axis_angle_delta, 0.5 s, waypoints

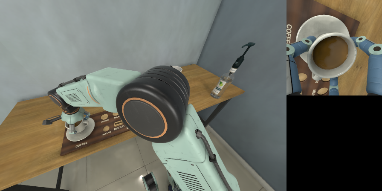R 489 414 84, 23 29 -93, 96 -19 18, 70, tips 0 -49 147, 36 19 146, -35 19 146. Base. Head -22 43. Camera 91 179 549, 68 -27 -68, -37 -93 0

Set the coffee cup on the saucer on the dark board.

position: 0.2 -0.1 -0.9; rotation: -0.57 0.82 0.00 1.8; gripper: 5.5; thumb: -0.1 0.9 -0.1; index: -0.6 -0.5 -0.1; middle: 0.9 -0.7 -0.3
